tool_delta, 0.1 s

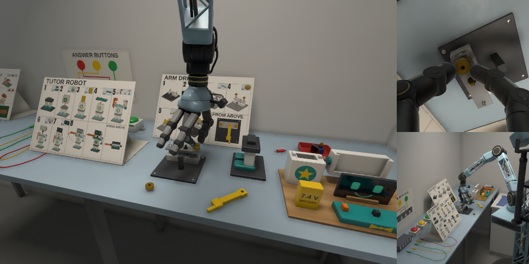R -4 271 552, -2 100 -3, -67 -3 -74, 17, tips 0 -21 176, 30 125 157, 0 19 178, -30 125 157. Base. Camera 369, 0 41 91, 100 0 0

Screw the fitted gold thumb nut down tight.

R499501500500500500501t500501499i500500500m500500500r500500501 B500500500
